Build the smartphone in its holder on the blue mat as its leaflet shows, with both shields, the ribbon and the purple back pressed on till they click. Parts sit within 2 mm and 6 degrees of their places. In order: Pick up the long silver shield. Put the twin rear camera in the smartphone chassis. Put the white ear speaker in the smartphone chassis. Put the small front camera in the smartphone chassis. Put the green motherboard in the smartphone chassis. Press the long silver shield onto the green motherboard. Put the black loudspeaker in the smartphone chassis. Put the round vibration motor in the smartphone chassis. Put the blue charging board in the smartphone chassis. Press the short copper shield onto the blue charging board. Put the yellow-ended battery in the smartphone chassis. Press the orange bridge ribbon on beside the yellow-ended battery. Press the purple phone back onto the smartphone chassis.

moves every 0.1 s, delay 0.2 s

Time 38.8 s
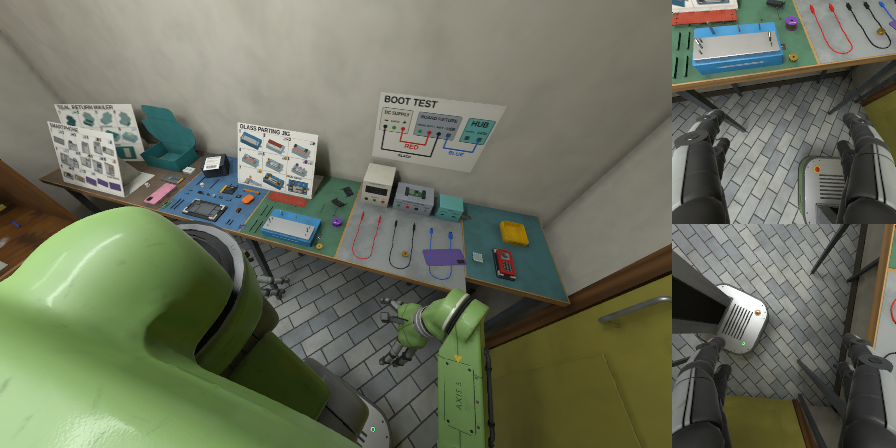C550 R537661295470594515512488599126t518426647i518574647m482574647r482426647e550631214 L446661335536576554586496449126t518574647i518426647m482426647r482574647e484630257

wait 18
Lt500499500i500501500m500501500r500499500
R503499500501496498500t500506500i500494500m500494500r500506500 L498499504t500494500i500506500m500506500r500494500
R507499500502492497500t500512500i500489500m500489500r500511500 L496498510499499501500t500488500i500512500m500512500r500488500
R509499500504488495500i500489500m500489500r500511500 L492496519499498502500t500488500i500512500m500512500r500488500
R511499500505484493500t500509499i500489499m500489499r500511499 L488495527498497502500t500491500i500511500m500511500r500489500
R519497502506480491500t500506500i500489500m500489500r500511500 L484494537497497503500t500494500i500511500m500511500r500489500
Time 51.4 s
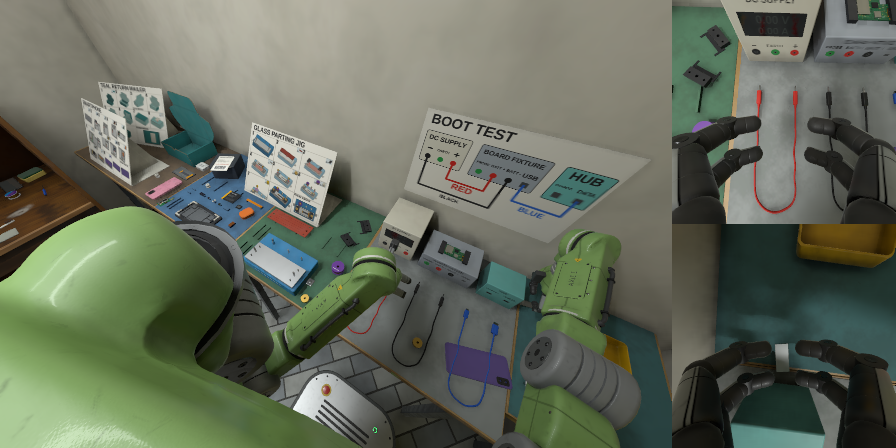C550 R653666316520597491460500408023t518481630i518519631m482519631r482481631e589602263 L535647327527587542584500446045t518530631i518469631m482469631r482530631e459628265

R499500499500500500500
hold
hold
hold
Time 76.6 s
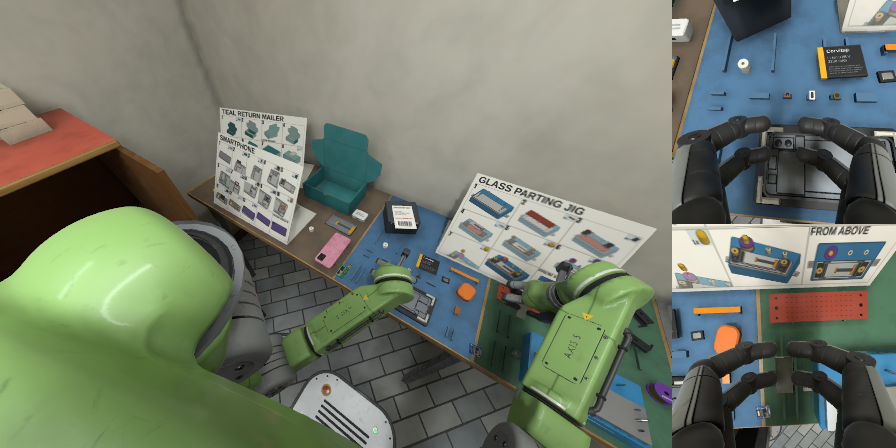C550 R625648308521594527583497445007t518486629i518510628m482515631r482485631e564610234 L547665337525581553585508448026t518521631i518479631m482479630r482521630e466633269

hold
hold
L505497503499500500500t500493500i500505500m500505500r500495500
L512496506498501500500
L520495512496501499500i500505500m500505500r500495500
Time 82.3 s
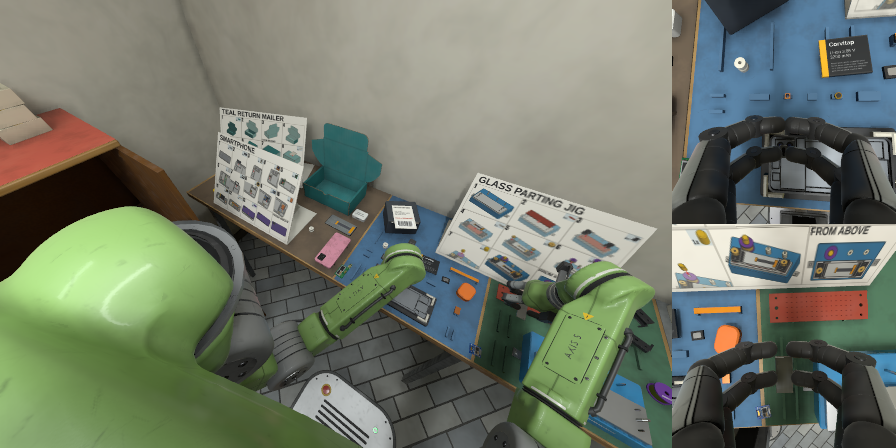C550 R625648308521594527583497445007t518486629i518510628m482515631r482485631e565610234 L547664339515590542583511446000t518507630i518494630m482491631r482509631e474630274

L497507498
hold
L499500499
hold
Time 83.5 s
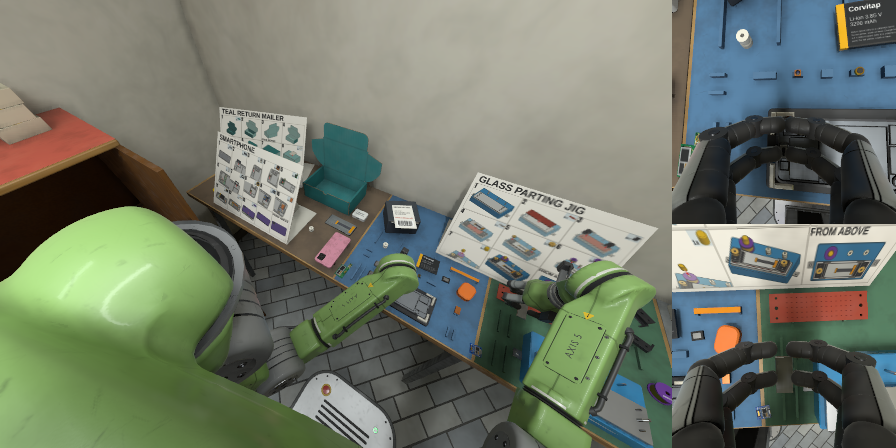C550 R625647308521594527583497445007t518486629i518510628m482515631r482485631e564610234 L542669336512590542583514446000t518507630i518494630m482491631r482509631e470631272

hold
L501500500
L501500500
L501500500
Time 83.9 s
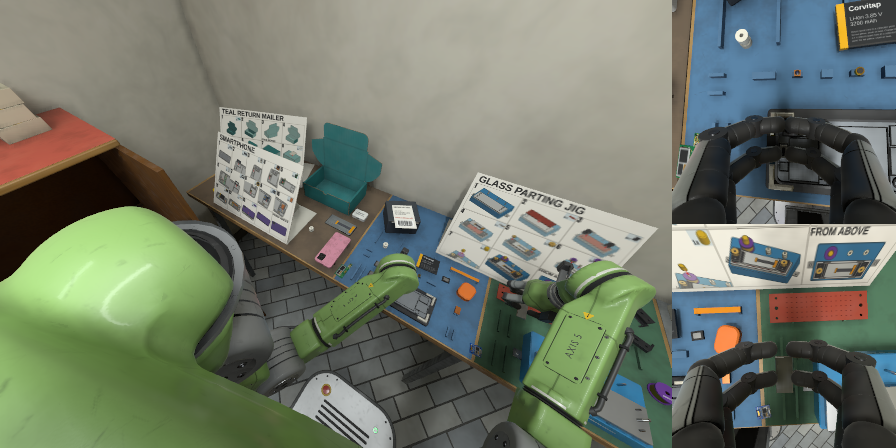C550 R625647308521594527583497445007t518486629i518510628m482515631r482485631e564610234 L543669337512590542583514446000t518507630i518494630m482491631r482509631e471631272

hold
L500500499
Lt500501500i500499500m500503498r500498498
Lt500503501i500497501m500500499r500501499
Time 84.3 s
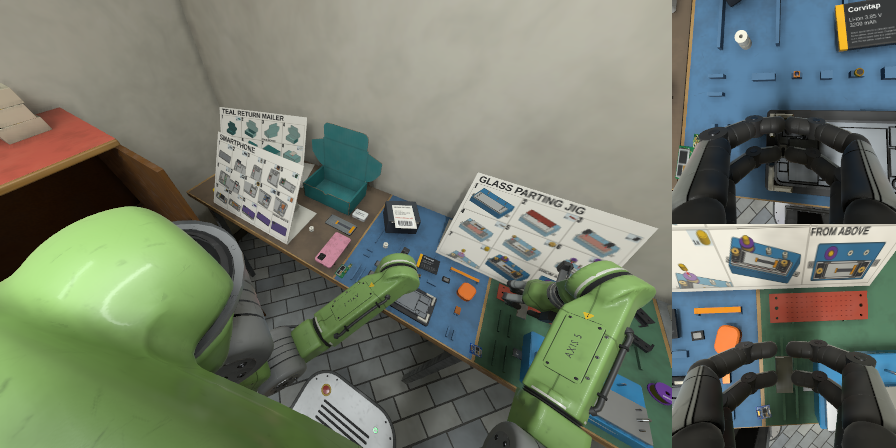C550 R625647308521594527583497445007t518486629i518510628m482515631r482485631e565610234 L543669337512590542583514446000t518507630i518494630m482490631r482509631e471631272

Lt500504501i500495501m500498499r500503500
Li500495501
Lt500502500r500503500
L499499499m500499500
L499495498
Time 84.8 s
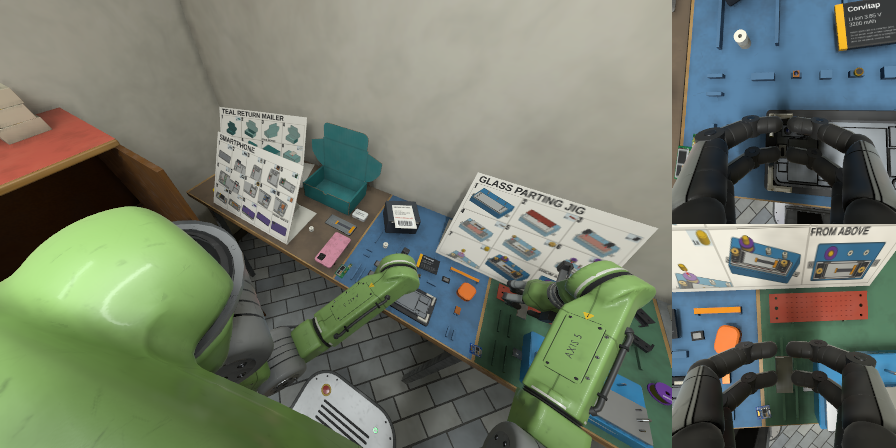C550 R625647308521594527583497445007t518486629i518510628m482515631r482485631e564610234 L543670337512590542583514446005t518511631i518490631m482489631r482510630e471631272

L498490496
L498487494
L497488494
L498492496
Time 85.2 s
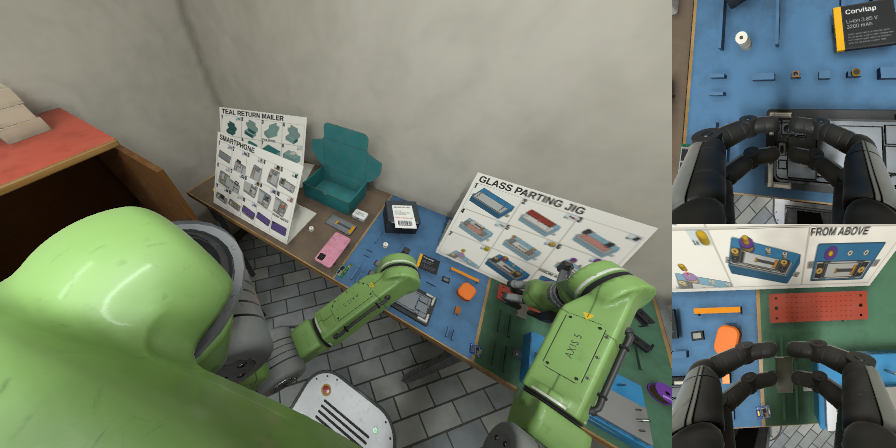C550 R625647308521594527583497445007t518486629i518510628m482515631r482485631e564610234 L543668336512590542583514446008t518512631i518488631m482488631r482512630e471630272

L499497498
hold
hold
hold
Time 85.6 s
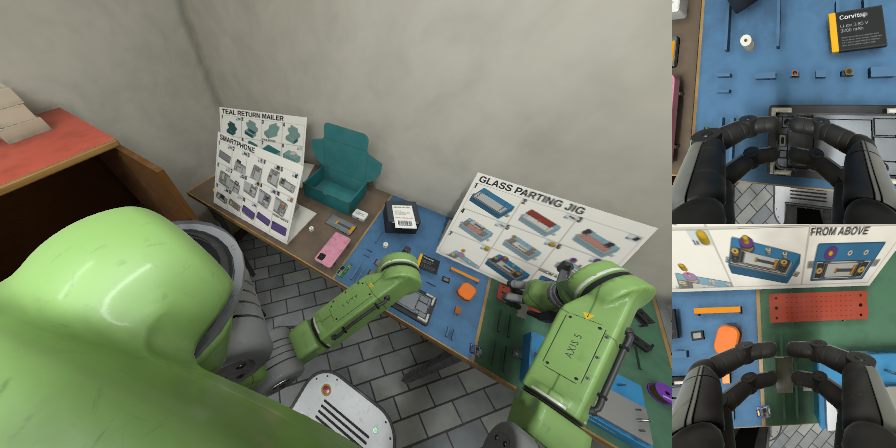C550 R625647308521594527583497445007t518486629i518510628m482515631r482485631e564610234 L542665334512590542583514446008t518512631i518488631m482488631r482512630e470629272

L503497505501501498500t500501500
L509495511501501496500
L516494520500500493500
L520495526500500492500
L522497529500500492500
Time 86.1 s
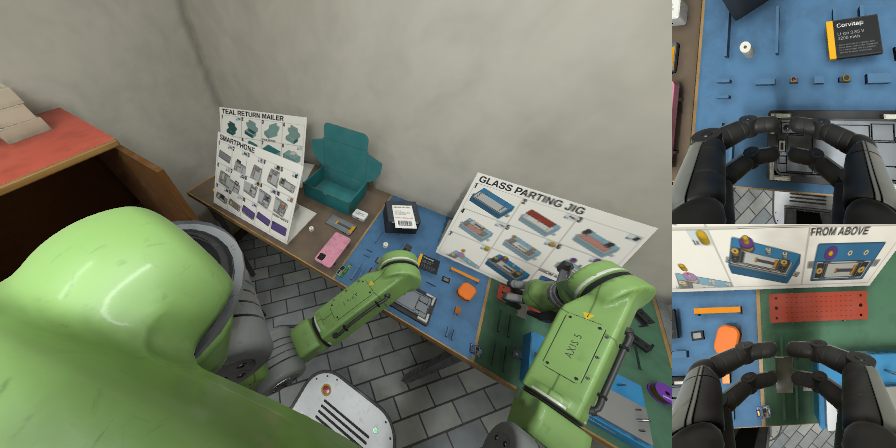C550 R625647308521594527583497445007t518486629i518510628m482515631r482485631e565610234 L544664337514589542583512446008t518512630i518488631m482488631r482512630e472630273

L521501527500500492500
L516502520500500494500
L510502513501500496500
L505501506
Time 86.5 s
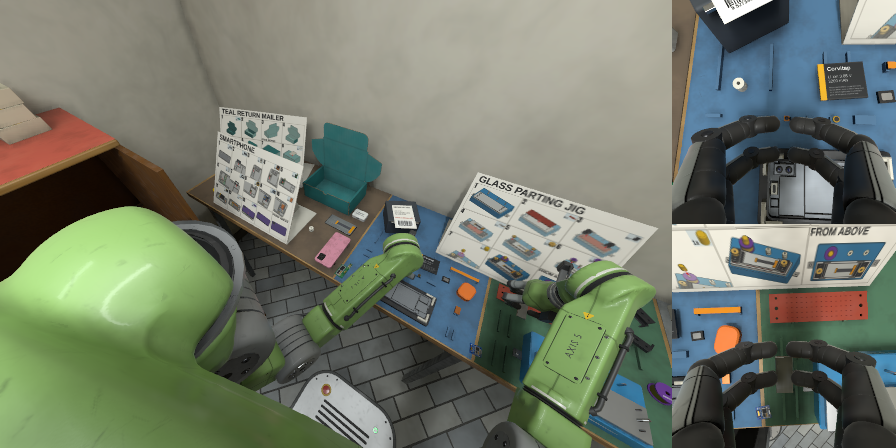C550 R625647308521594527583497445007t518486629i518510628m482515631r482485631e564610234 L553663348524588542584503446009t518513630i518488631m482488631r482512630e478630278

hold
hold
hold
hold
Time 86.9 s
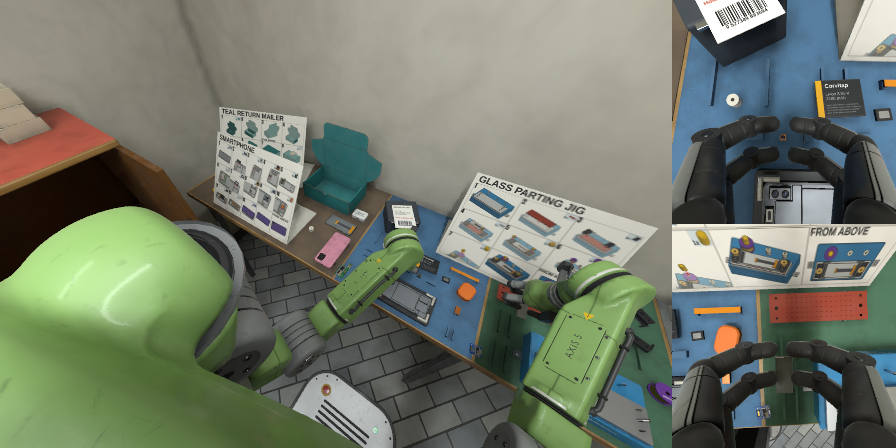C550 R625647308521594527583497445007t518486629i518510628m482515631r482485631e564610234 L556664351526587542584501446009t518513630i518488631m482488631r482512630e480630280

L500505502
L502510504
L503512505
L503510505
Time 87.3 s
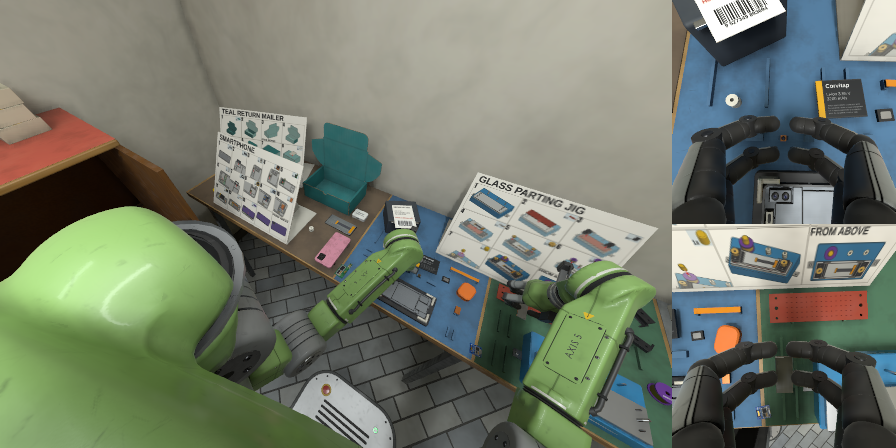C550 R625647308521594527583497445007t518486629i518510628m482515631r482485631e564610234 L557666352526587542584501446009t518513630i518488631m482488631r482512630e481630280

L502509504
L501508503500500499500
L501504502
hold
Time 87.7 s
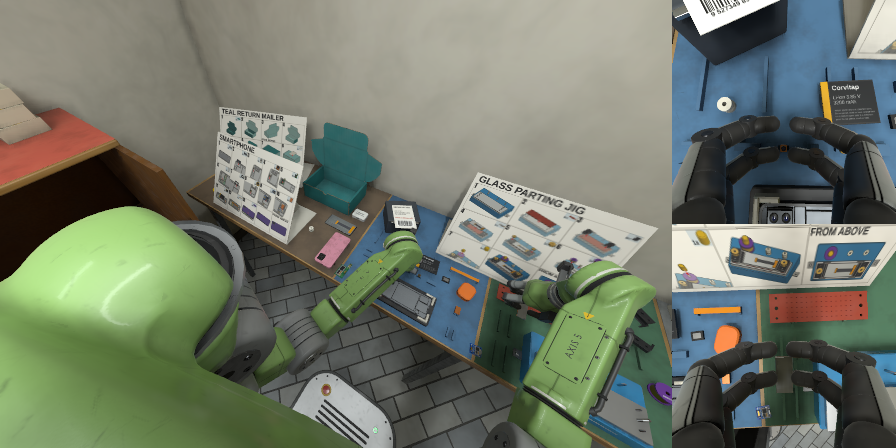C550 R625647308521594527583497445007t518486629i518510628m482515631r482485631e564610234 L558670354526587542584500446009t518513630i518488631m482488631r482512630e482631281

hold
Lt500497500i500503499m500503500r500497500
Lt500495500i500506499m500505500r500495500
Lt500495500
Lt500496500i500505500m500505500r500495500
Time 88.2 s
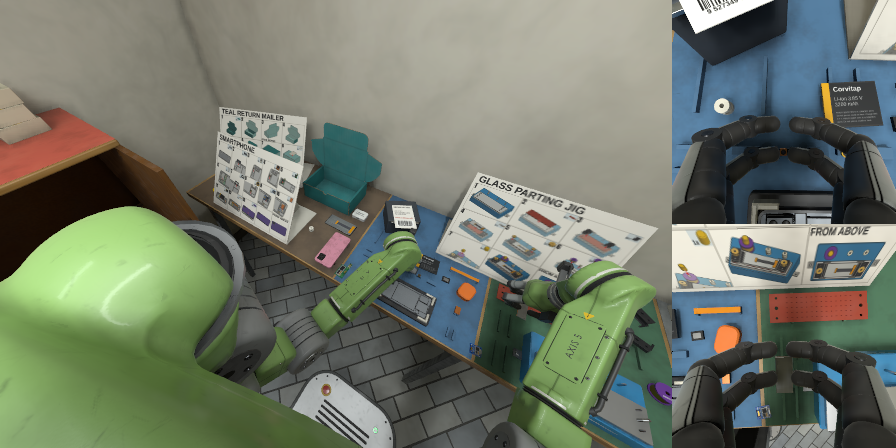C550 R625647308521594527583497445007t518486629i518510628m482515631r482485631e564610234 L558670355527587542584500446006t518511630i518489631m482489631r482511630e482631281

L499499499t500496500i500504500m500500499r500500499
L499497499t500501500i500501500m500502499r500498499
L499494499t500500498i500502498m500504497r500496497
L499491499t500500498
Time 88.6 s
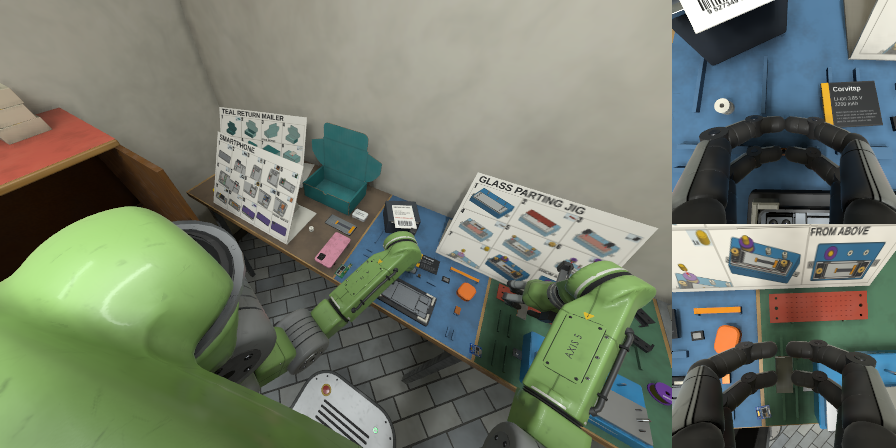C550 R625647308521594527583497445007t518486629i518510628m482515631r482485631e564610234 L558670355527587542584500446000t518507631i518494631m482491631r482509631e482631281

L499489500t500498498i500503497m500506497r500495497
L500488500t500499500i500502499m500504498r500496498
L500490500
L499494499t500499500
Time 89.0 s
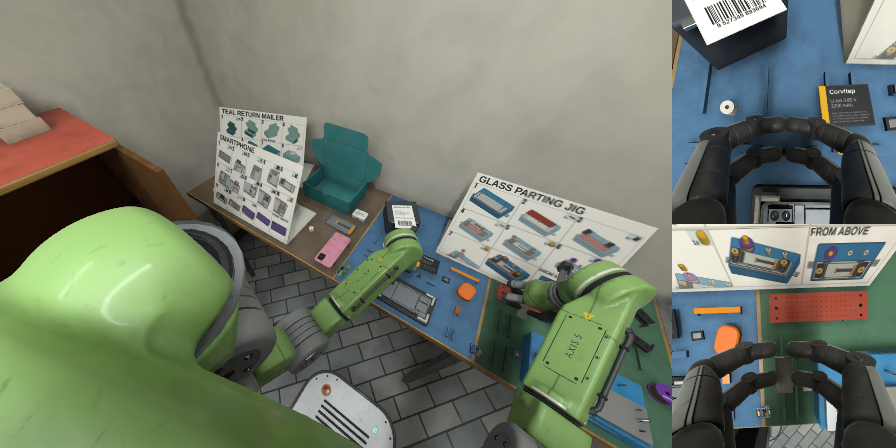C550 R625647308521594527583497445007t518486629i518510628m482515631r482485631e564610234 L558667355527587542584500446000t518508630i518494629m482491631r482510631e482630282

L499497499
hold
hold
hold
L495497494499500502500
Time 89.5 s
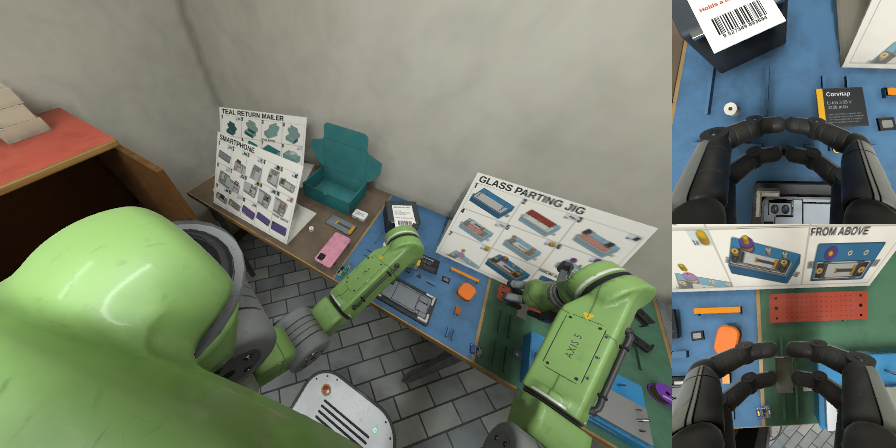C550 R625647308521594527583497445007t518486629i518510628m482515631r482485631e564610234 L558665355527587542584500446000t518508630i518494630m482491631r482509631e482630282

L489494488499500503500
L482492479499500505500
L477493471498500507500
L472497465498501509500
L470502463498501510500
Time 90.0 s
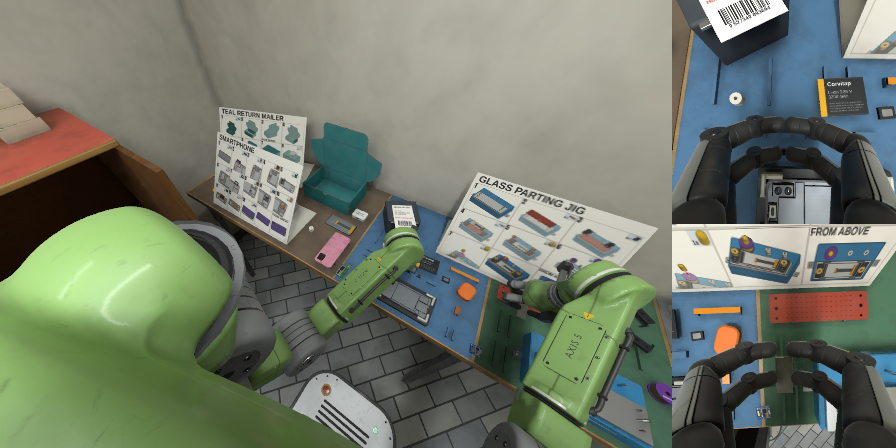C550 R625647307521594527583497445007t518486629i518510628m482515631r482485631e564610234 L554663350524588541584503446000t518508630i518494630m482491631r482509631e480629279

L473508468498500509500
L479513476498500507500
L487515486498500504500
L493513492
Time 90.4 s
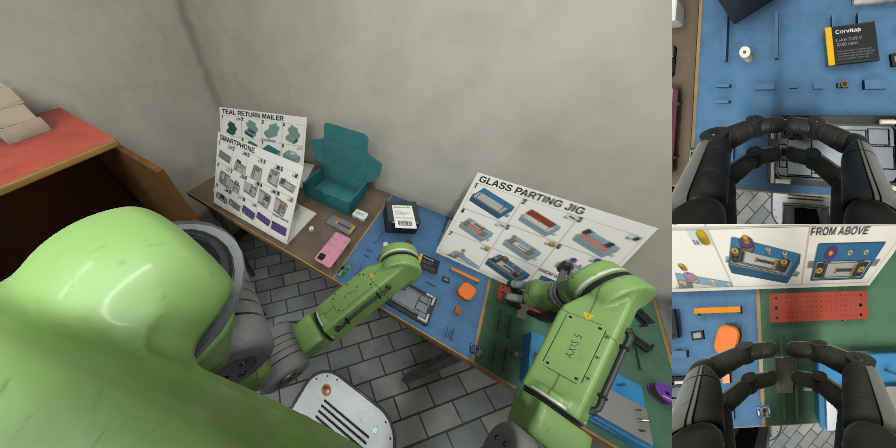C550 R625647308521594527583497445007t518486629i518510628m482515631r482485631e565610234 L543663336514591539583511445000t518508630i518494630m482491631r482509631e472628273

L497508496
L498503498500500501500
hold
hold
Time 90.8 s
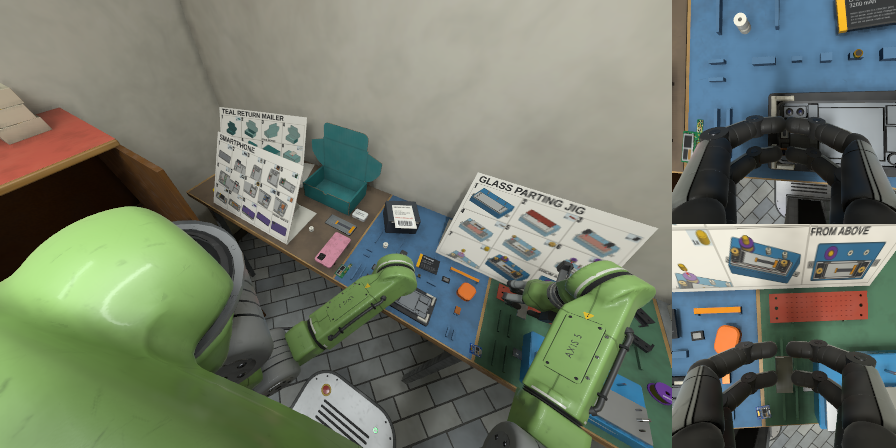C550 R625647308521594527583497445007t518486629i518510628m482515631r482485631e564610234 L540669332510592538582513445000t518508630i518494630m482491631r482509631e468629271

hold
L500500500
L499501500
L499502500
L499502499
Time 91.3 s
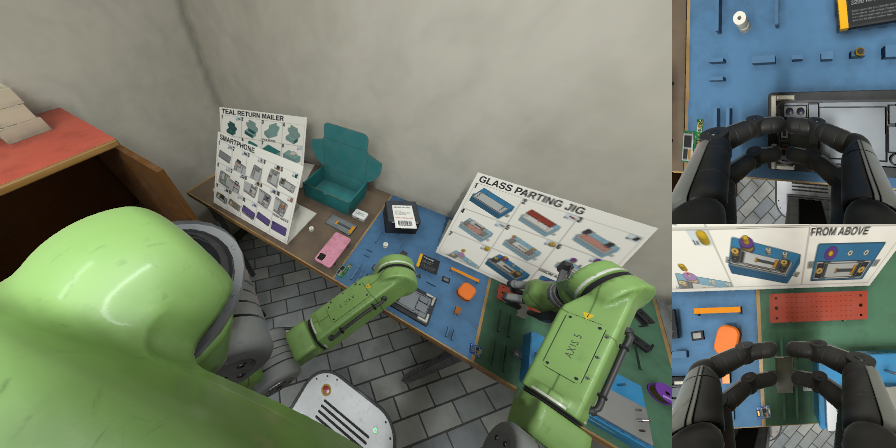C550 R625647308521594527583497445007t518486629i518510628m482515631r482485631e564610234 L540669332510592538582514445000t518508630i518494630m482491631r482509631e469629271

hold
hold
L500501500
L501501500
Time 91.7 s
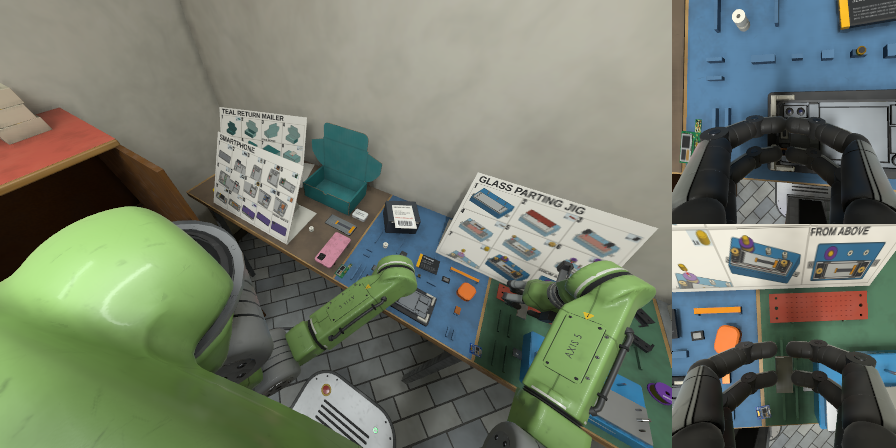C550 R625647308521594527583497445007t518486629i518510628m482515631r482485631e564610234 L540669332510592538582514445000t518508630i518494630m482491631r482509631e469629271

L501500500
L501500500
hold
Li500501499
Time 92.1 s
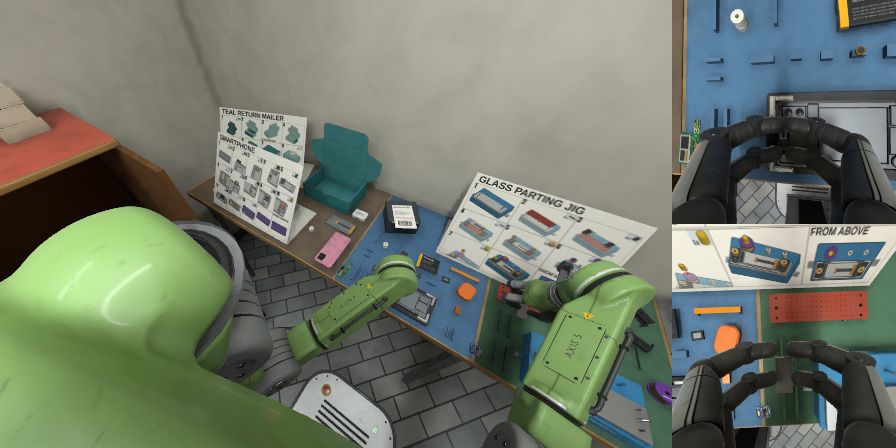C550 R625647308521594527583497445007t518486629i518510628m482515631r482485631e565610234 L540670332509592538582514445000t518508630i518494630m482491631r482510631e469629271

Lt500500499i500500499m500503498r500497498
Lt500503500i500496500m500500499r500500499
Lt500504501i500494501m500497500r500502500
Lm500497500r500503500
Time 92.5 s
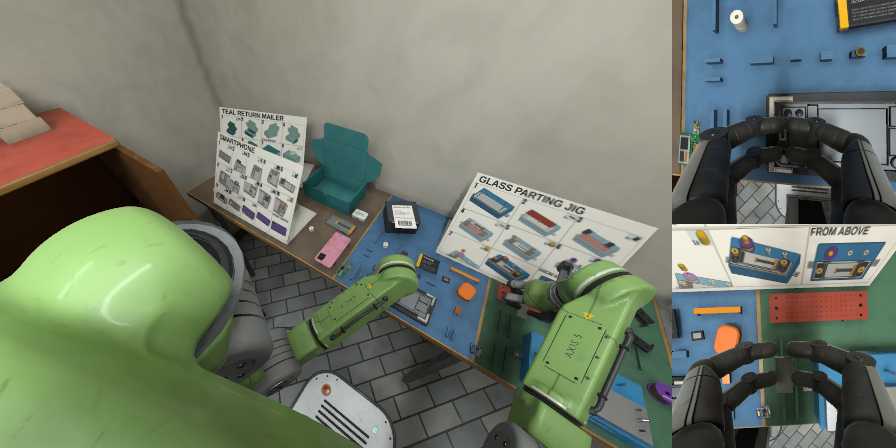C550 R625647308521594527583497445007t518486629i518510628m482515631r482485631e564610234 L540670333509592538582514445000t518508630i518494630m482491631r482510631e469629271

hold
L499499499t500501500m500497500r500501500
L499495498
L498490497m500499500
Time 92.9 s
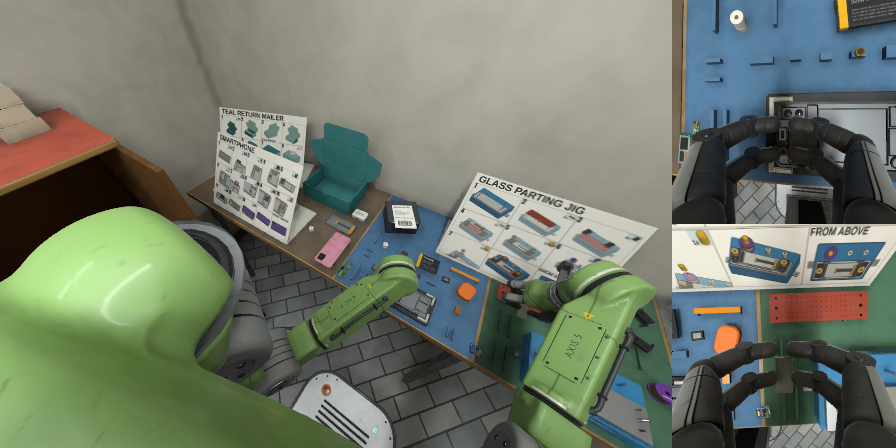C550 R625647308521594527583497445007t518486629i518510628m482515631r482485631e564610234 L540670333510592538582514445007t518511631i518488631m482489630r482512631e469629271

L498487495
L498488494m500501500
L498492495
hold
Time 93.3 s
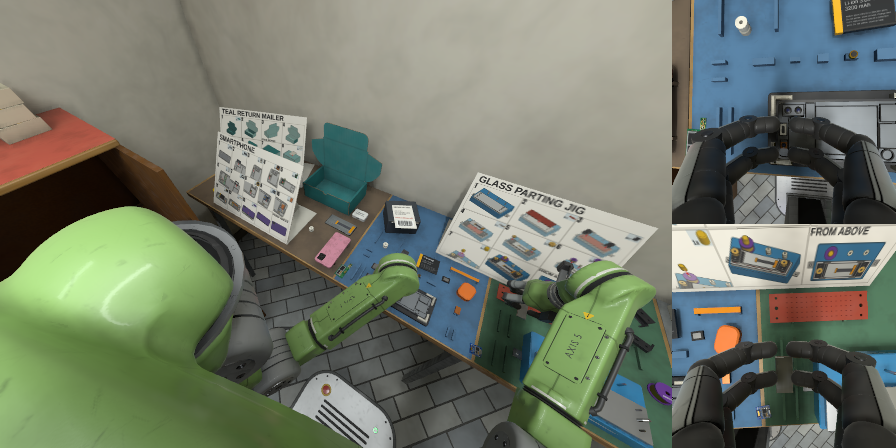C550 R625647308521594527583497445007t518486629i518510628m482515631r482485631e564610234 L540666331510592538582514445008t518512631i518488631m482487630r482512631e469628271

hold
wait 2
L499504501i500499500m500499500
L500508502
L500509502
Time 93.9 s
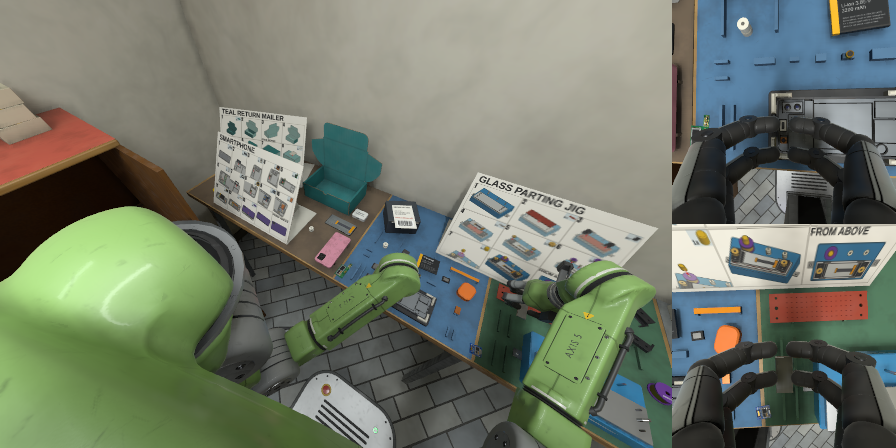C550 R625647308521594527583497445007t518486629i518510628m482515631r482485631e564610234 L540665330510592538582514445008t518512631i518488631m482488630r482512631e469627271

L500508502500501499500
L499507502
L500506502
L500503501
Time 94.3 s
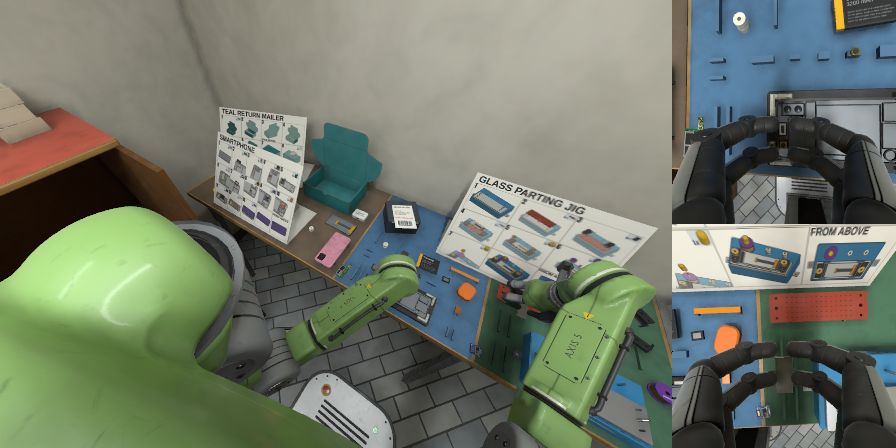C550 R625647308521594527583497445007t518486629i518510628m482515631r482485631e564610234 L540668331510592537582514444009t518512631i518487631m482487630r482512631e468628271

hold
hold
Lt500495500i500505500m500504501r500495500
hold
Lt500495500i500505500m500504501r500495500
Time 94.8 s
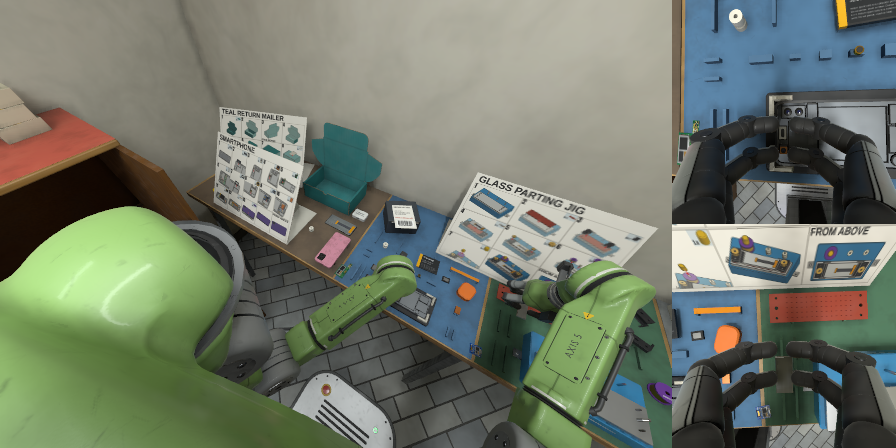C550 R625647308521594527583497445007t518486629i518510628m482515631r482485631e564610234 L540670332510592537582513444009t518512631i518487631m482488630r482512631e468629271

Lt500496500i500505500m500505500r500495500
Lt500500499i500502499m500502499r500497498
L500501500500499500500t500499498i500504497m500505497r500494496
L500501501t500500499i500502498m500503498r500496497
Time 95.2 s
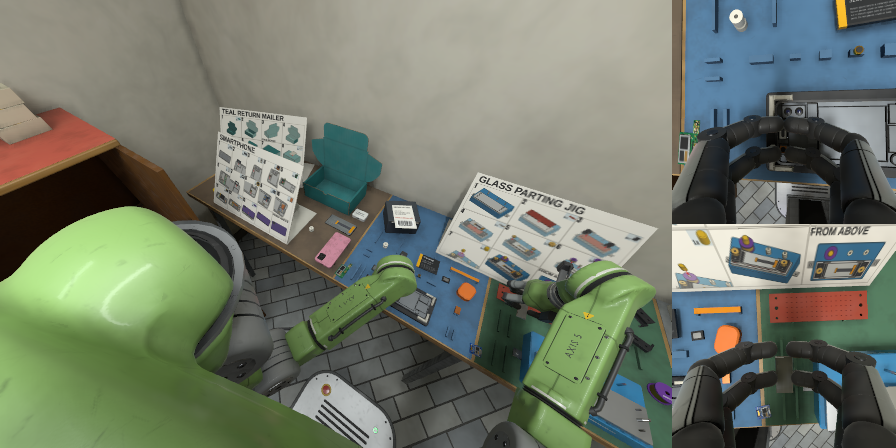C550 R625647308521594527583497445007t518486629i518510628m482515631r482485631e565610234 L540669332510592537582513444000t518507631i518492631m482490631r482509632e469629271

L499500501t500499499i500503498m500505498r500495497
L499500501t500500499i500501499m500503498r500496497
hold
Lr500496498
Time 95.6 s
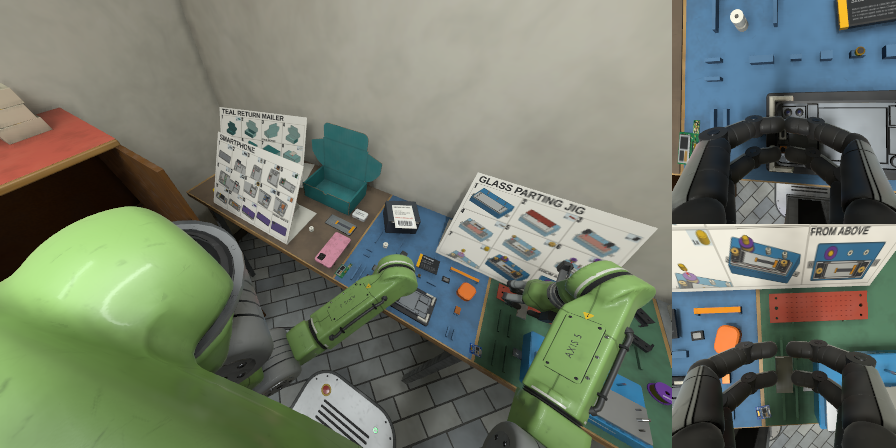C550 R625647308521594527583497445007t518486629i518510628m482515631r482485631e565610234 L540670333510592537582514445000t518507630i518494630m482490631r482509632e469629271

Lt500502500i500498500m500501499r500499498
Lt500504501i500495501m500499500r500502499
Lt500504501i500495501m500498500r500503499
L499500499i500496501m500497501r500503500
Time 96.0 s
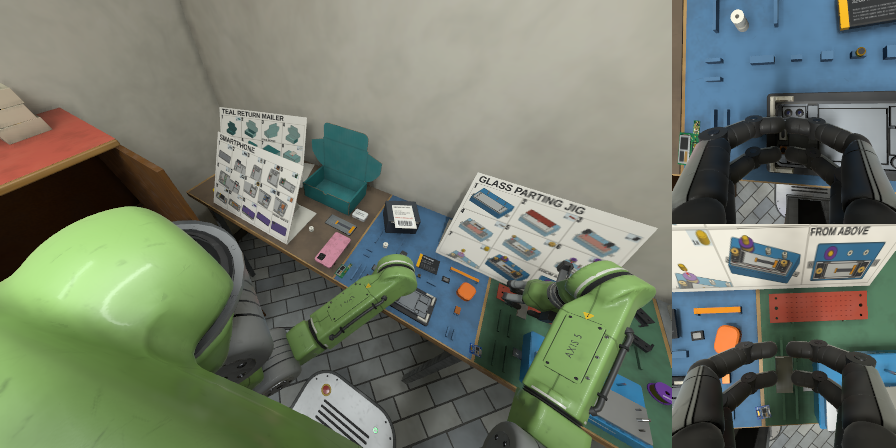C550 R625647308521594527583497445007t518486629i518510628m482515631r482485631e565610234 L540670333510592537582513445000t518508629i518493629m482490630r482509631e469629271

hold
L499497498
L499493497
L498489496m500499501
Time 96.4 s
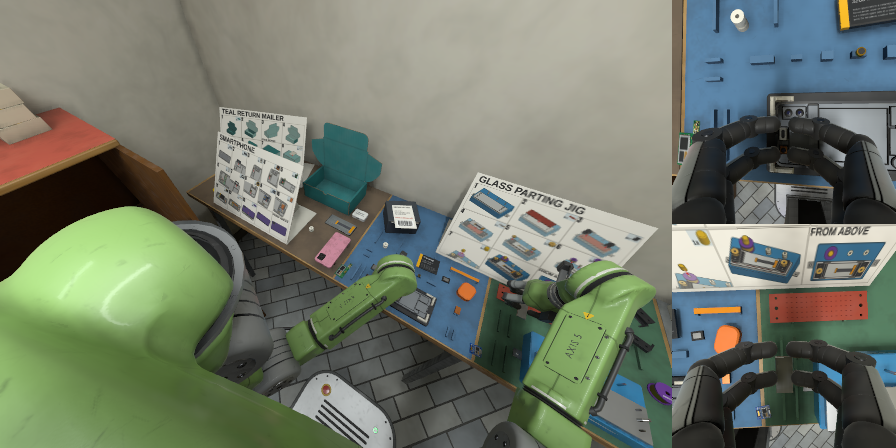C550 R625647308521594527583497445007t518486629i518510628m482515631r482485631e564610234 L540670333510592537582513445007t518512630i518489631m482489630r482512630e469629271

L498487495
L498489495m500501500
Lm500501500
hold
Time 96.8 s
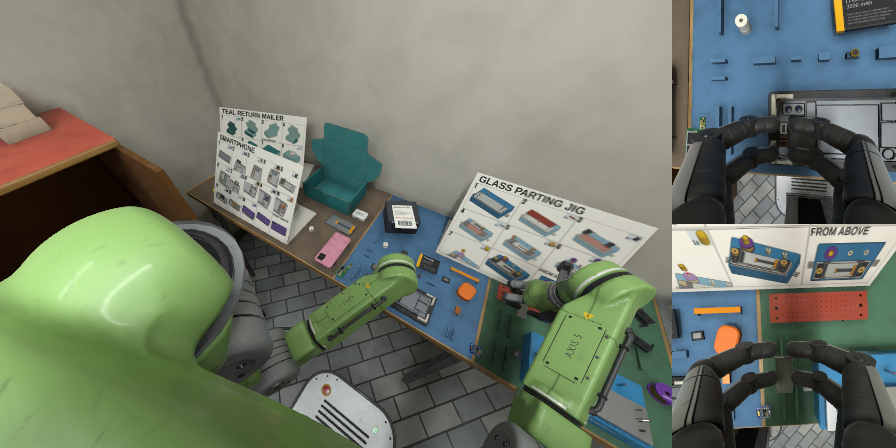C550 R625647308521594527583497445007t518486629i518510628m482515631r482485631e564610234 L539666331510592537582513445008t518512630i518488631m482487631r482512630e468628270

hold
hold
hold
L500505502500502500500t500501500i500499500m500499500
L501511504500503500500
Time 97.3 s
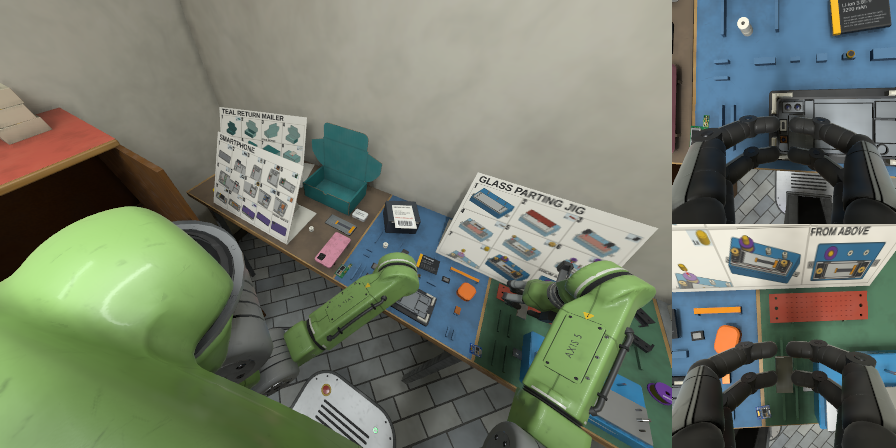C550 R625647308521594527583497445007t518486629i518510628m482515631r482485631e564610234 L539665331510592537582513445008t518512630i518488631m482488631r482512630e468627270

L501513505
L501510504501501500500
hold
L500501500
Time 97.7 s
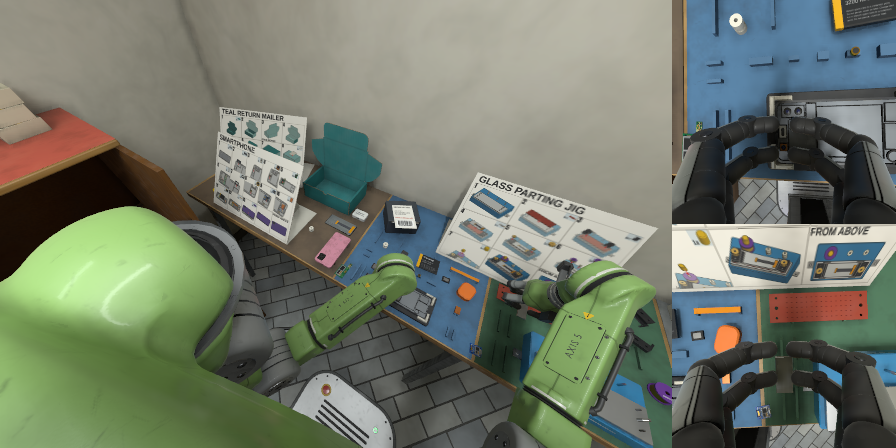C550 R625647308521594527583497445007t518486629i518510628m482515631r482485631e564610234 L540669332511592537581514443009t518513630i518487631m482487631r482512630e469628271

hold
Lt500495500i500505500m500505500r500495500
hold
Lt500495500i500505500r500495500
Lt500496500i500505500m500504501r500495500
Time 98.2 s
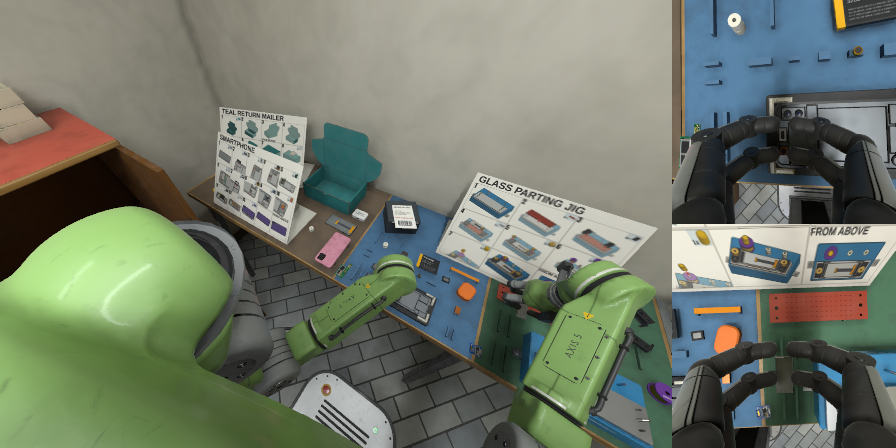C550 R625647308521594527583497445007t518486629i518510628m482515631r482485631e565610234 L540670333511592538581514442006t518511630i518489631m482489630r482510631e469629271

L499500499500499500500t500496501i500504500m500499501r500500499
L499500499500498500500t500501500i500501499m500501500r500498499
L499500499500497500500t500500498i500503497m500503498r500496497
L499500499i500503497
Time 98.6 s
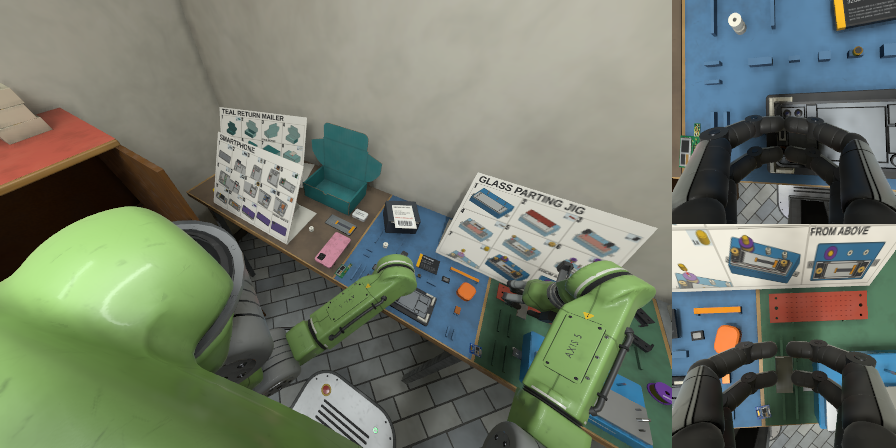C550 R625647308521594527583497445007t518486629i518510628m482515631r482485631e565610234 L540670333510592538581514443000t518506631i518493632m482492631r482509631e469629271

Lt500497498i500505497m500506498r500493497
L498500499t500498500i500503499m500503499r500495498
Lt500499500m500501500r500496499
Lt500501500i500499500m500498500r500500499
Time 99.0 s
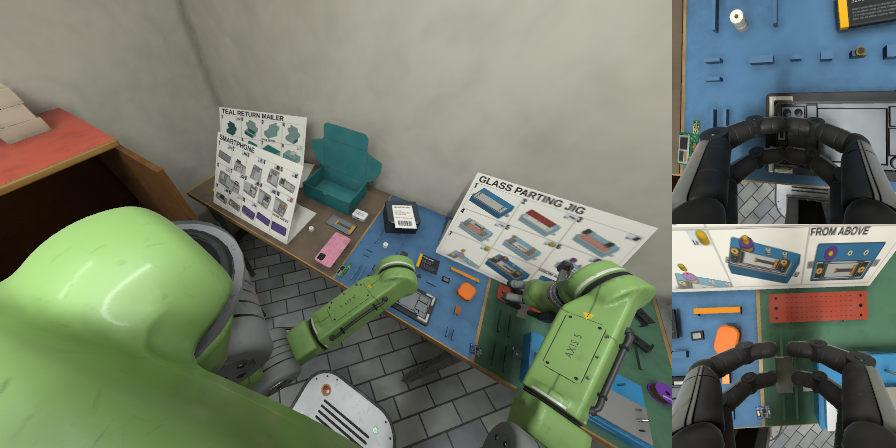C550 R625647308521594527583497445007t518486629i518510628m482515631r482485631e564610234 L540670332510592538582514445000t518507630i518494630m482495630r482508631e469629271

Lt500504500i500495500m500495501r500503500
Lt500505501i500494501m500494501r500504500
Li500495500r500504500
Lt500502500r500504500
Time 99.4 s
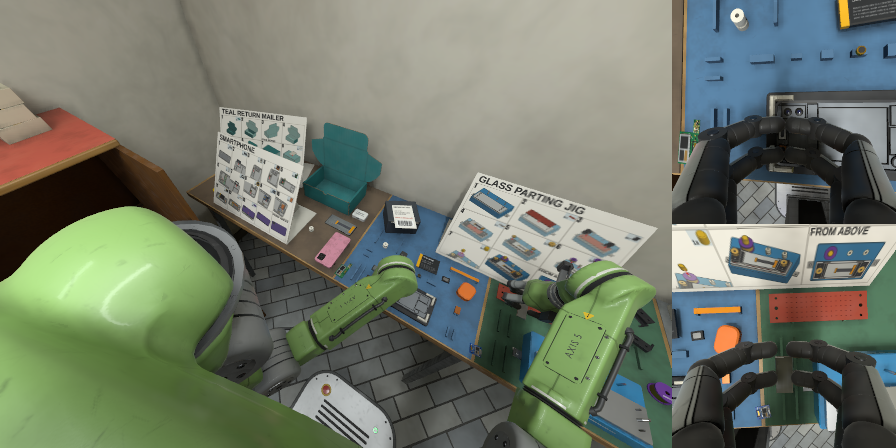C550 R625647308521594527583497445007t518486629i518510628m482515631r482485631e564610234 L540670332509592538582514445001t518509630i518492630m482492630r482509630e469629271

Li500499500m500496501r500502500
hold
L499497499m500497501
L499493498
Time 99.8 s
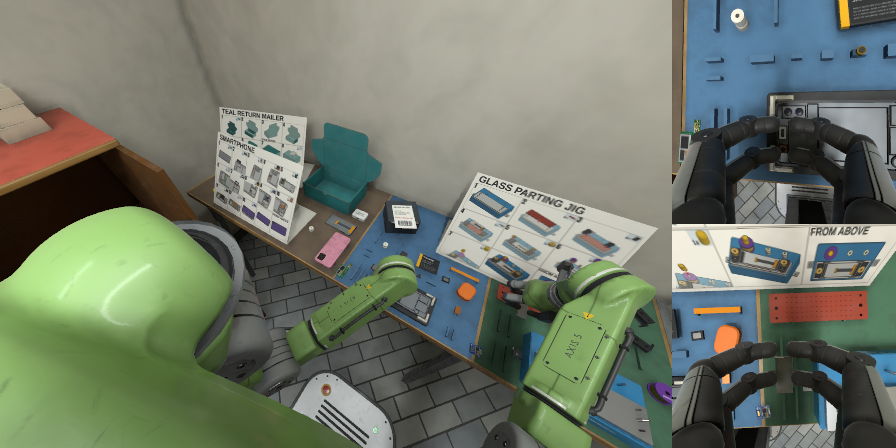C550 R625647308521594527583497445007t518486629i518510628m482515631r482485631e564610234 L540670332509592538582514445008t518512630i518488630m482489630r482513631e469629271

L499489496m500499501r500499500
L498487494m500501500
L498489494
hold
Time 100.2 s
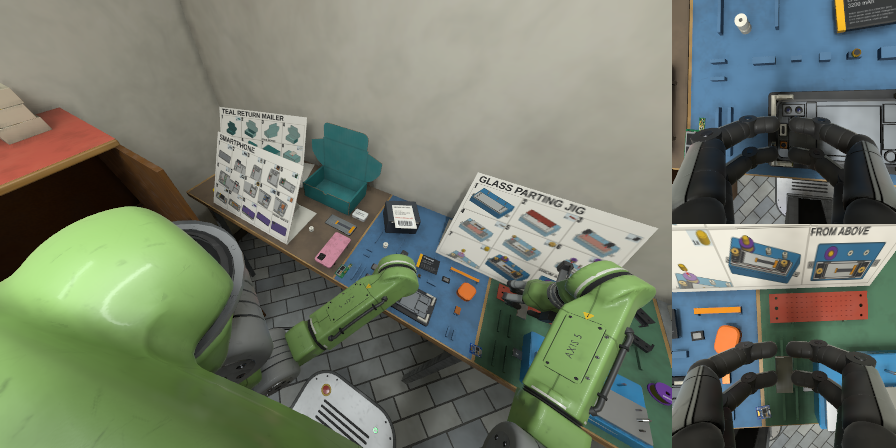C550 R625647308521594527583497445007t518486629i518510628m482515631r482485631e564610234 L540667331510592538582514445008t518512630i518488631m482487631r482512630e469628271

hold
hold
hold
hold
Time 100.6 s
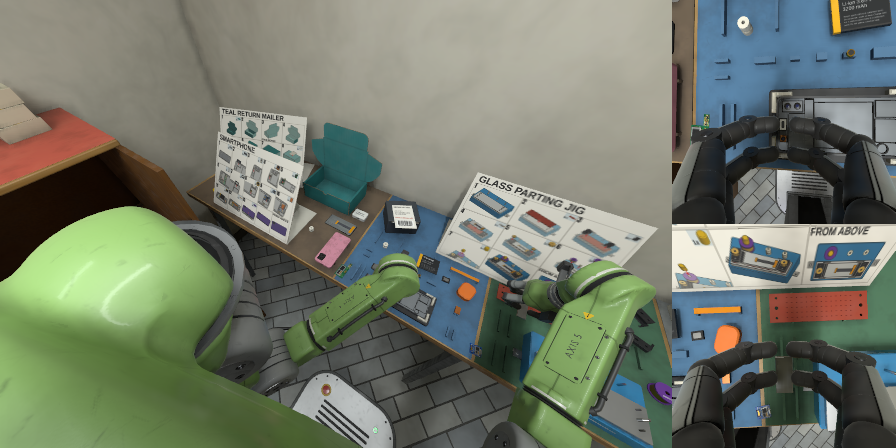C550 R625647308521594527583497445007t518486629i518510628m482515631r482485631e565610234 L539665330510592538582514445008t518512630i518488631m482488631r482512630e468627270

L495497501499505500500t500503500i500497500m500497500r500503500
L490495504497510501500t500508500i500491500m500492500r500509500
L483493507495517502500t500514500i500486500m500486500r500514500
L478493510494522503500t500514502i500485500m500485500r500515500
L471494513494526503500t500510502
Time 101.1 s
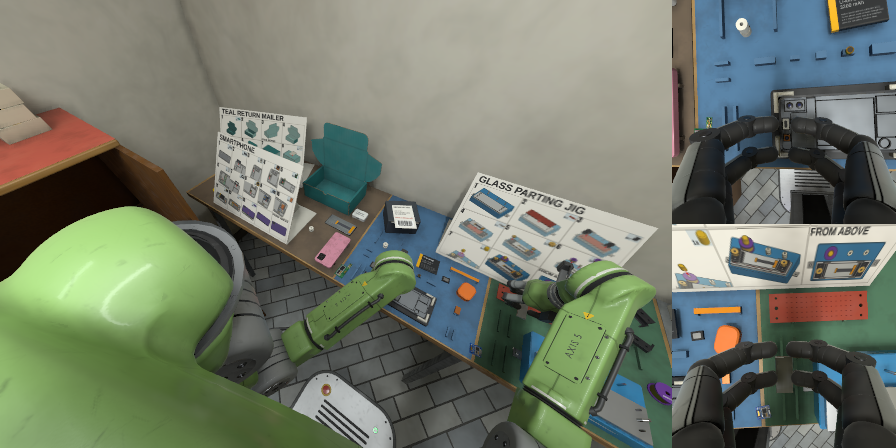C550 R625647308521594527583497445007t518486629i518510628m482515631r482485631e564610234 L538664331512593535578513439014t518515630i518486631m482485631r482514630e467627270

L466496516494529503500
L464497521494531502500m500498500
L466498526494531500500t500500499
L477500534495531499500t500499498
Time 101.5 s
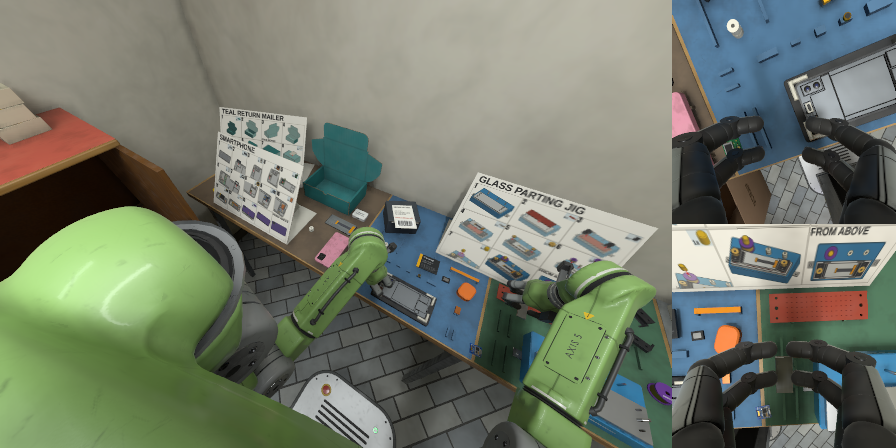C550 R625647308521594527583497445007t518486629i518510628m482515631r482485631e565610234 L527662336518596522552510415042t518529632i518471631m482471631r482528631e466626269

L488501538495531498500
L492502532496531497500t500500499
L489503518497531495500
L484504498498531494500
